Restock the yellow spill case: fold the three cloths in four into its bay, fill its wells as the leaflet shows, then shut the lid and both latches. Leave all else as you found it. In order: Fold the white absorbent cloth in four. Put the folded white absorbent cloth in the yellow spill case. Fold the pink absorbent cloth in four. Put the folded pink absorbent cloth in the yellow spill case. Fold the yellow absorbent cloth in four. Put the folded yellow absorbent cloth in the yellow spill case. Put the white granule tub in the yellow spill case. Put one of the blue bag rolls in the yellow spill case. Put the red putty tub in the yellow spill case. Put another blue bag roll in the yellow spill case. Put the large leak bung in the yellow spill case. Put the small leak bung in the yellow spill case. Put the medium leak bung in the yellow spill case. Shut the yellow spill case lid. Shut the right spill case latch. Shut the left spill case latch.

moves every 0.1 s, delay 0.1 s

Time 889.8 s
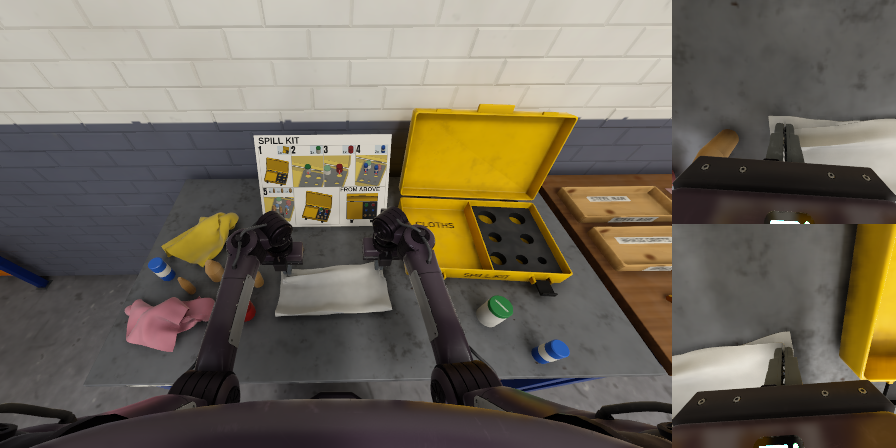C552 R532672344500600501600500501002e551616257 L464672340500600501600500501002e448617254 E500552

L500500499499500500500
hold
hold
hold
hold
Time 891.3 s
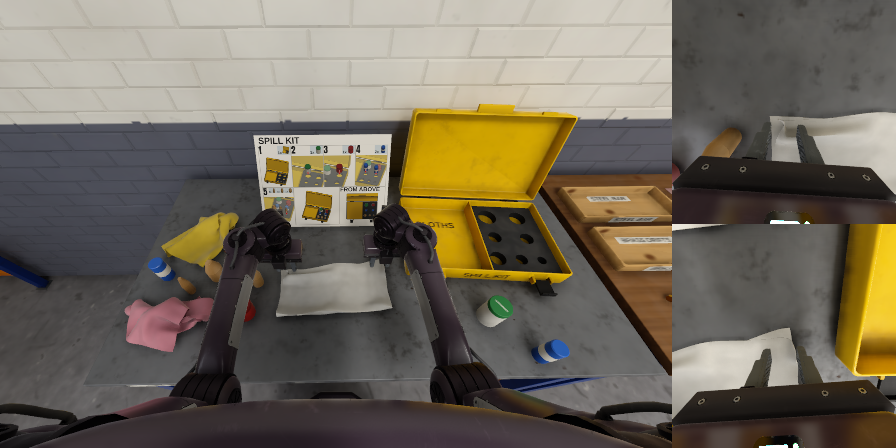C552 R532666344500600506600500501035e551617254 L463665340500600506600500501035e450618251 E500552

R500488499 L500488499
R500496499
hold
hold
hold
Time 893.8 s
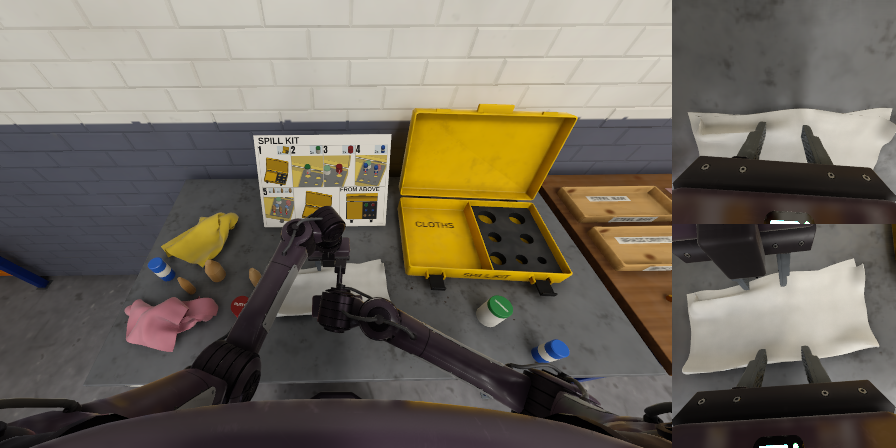C552 R500664313500591541600499501048e581614251 L495669341500600502600500501049e455613263 E500552

L499499499e500494512
R500500499 Le500494512
R497502499500500500503 L503500498499500500500
R492506499 L508501495498500500500
R492509499 L508502494498500500500
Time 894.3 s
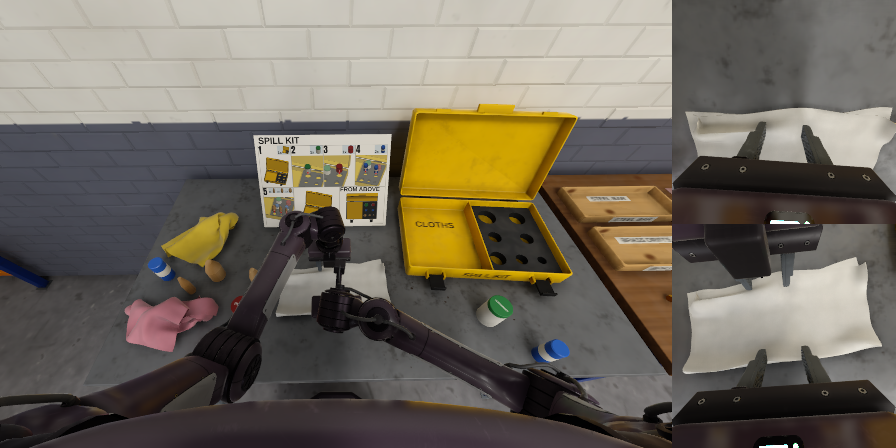C552 R499666313500591540600500501051e580614252 L496669341500600501600500501049e456611267 E500552

R496510499 L504504495
R499509499 L501506497
R500508499 L499507497
R500507499 L499506498
R500506499500500500497 L500504498
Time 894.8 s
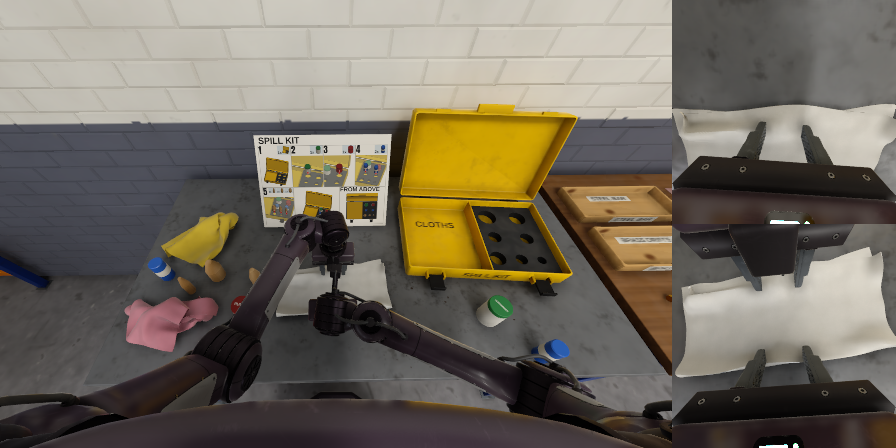C552 R498671313500591540600500501051e580613255 L498672339500600500600500501049e455611267 E500552

R500505499500500500496 L499503499
R500504499501500500509 L499503499
R500503499 L500502499
R500503499 L500502499
hold
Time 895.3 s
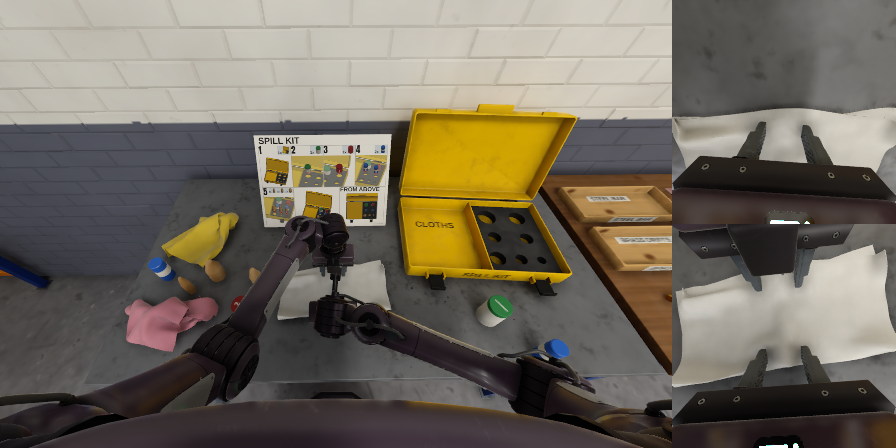C552 R498672313500591541600500501047e581613256 L498674340500600500600500501049e454611268 E500552

R500503499
hold
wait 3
R500502499499500500490 L500502498499500500490
R500502499499500500490
R500503499500500500490
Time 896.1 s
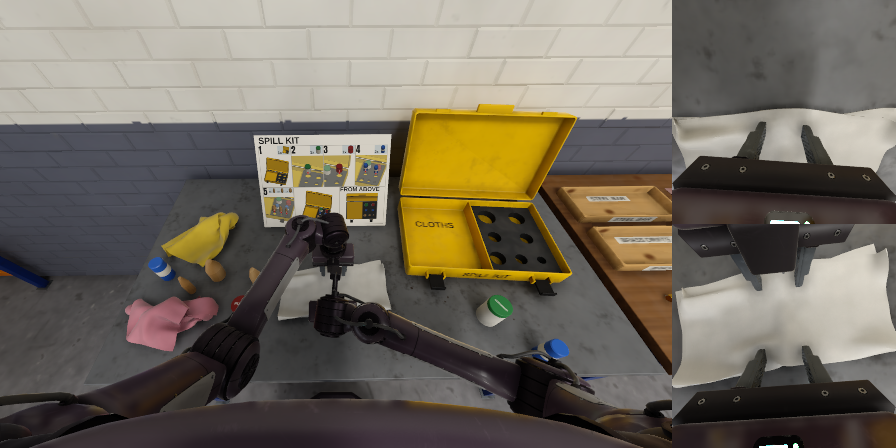C552 R498673313500591541600500501050e580613256 L498674340500600500600500501047e455611268 E500552

hold
L499502498500500500497
R501502499499500500497
hold
hold
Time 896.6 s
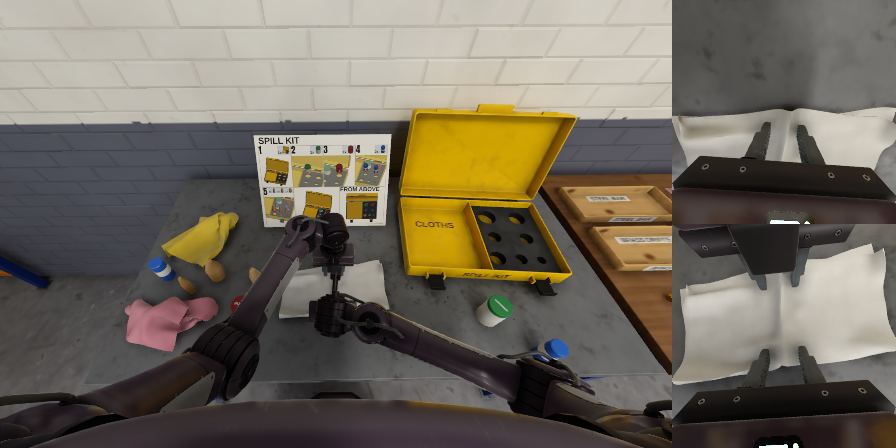C552 R498673313499591541600500501040e580613255 L498673340500600500600500501036e455611268 E500552

R501502499500500499496
R501502499500500499508
hold
hold
hold
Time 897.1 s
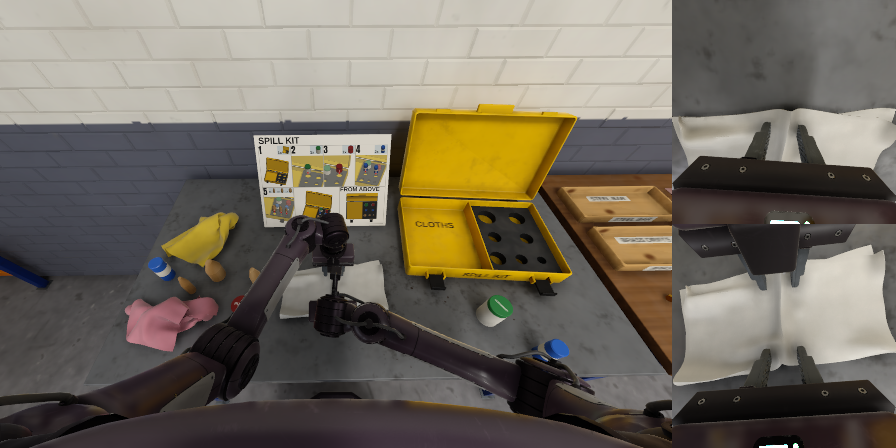C552 R498673313500591541600500501038e580613256 L498673340500600500600500501036e454611268 E500552

hold
R500502499500500500490 L499502498500500500490
R500502499500500500490
R500502499500500500490
hold
L499502498499500500497
R501502499500500500497
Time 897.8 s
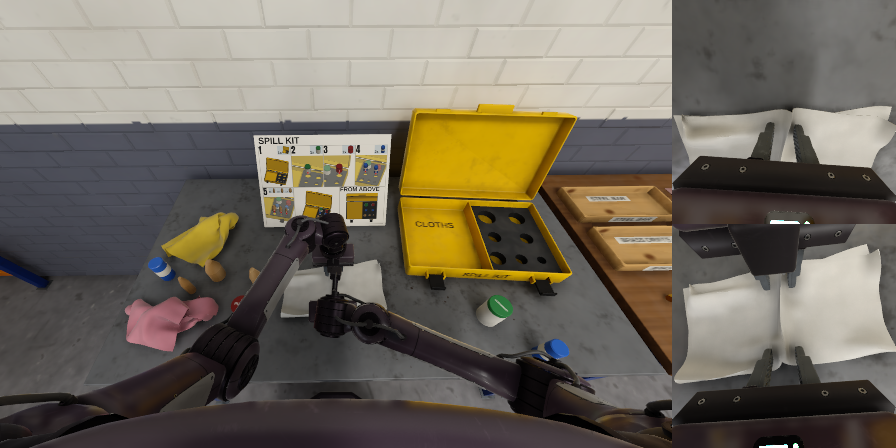C552 R498673313499591541600500501028e580613256 L498674340500600500600500501024e454611268 E500552

hold
hold
R500503499499500499496
R500503499499500499508
L499502498500500500503
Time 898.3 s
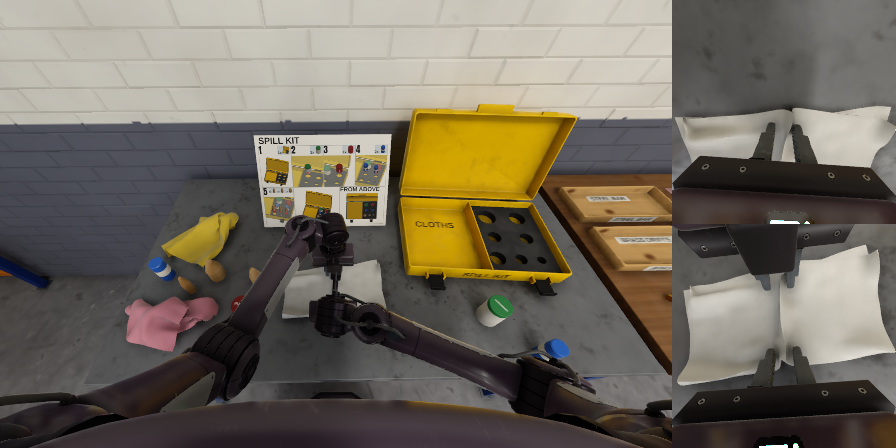C552 R498673313500591541600500501024e580613256 L498674340500600500600500501024e454611268 E500552

R501502498
R501502498500500500490 L499502498500500500490
hold
hold
hold
